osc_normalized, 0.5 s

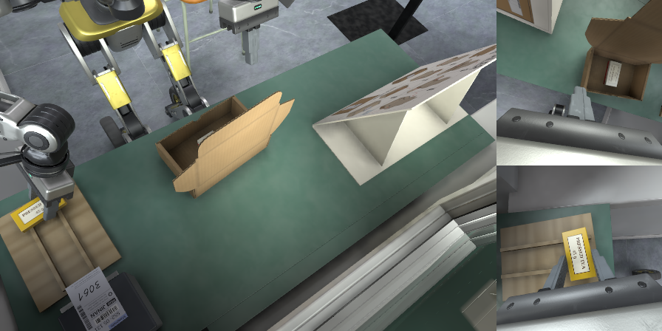R 433 -385 33, 5 -48 -88, -99 -12 0, 45. L 431 112 170, 34 -6 -94, 7 -99 9, 0. Base. Camera 788 -218 663, -29 32 -90, 58 81 11

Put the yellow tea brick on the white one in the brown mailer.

[-0.009, 0.149, 0.303, 0.000, 0.001, 0.048, 0.36, 0.000, 0.000, 0.000, 0.000, 0.000, 0.000, 1.00, 0.000, 0.000, 0.000]
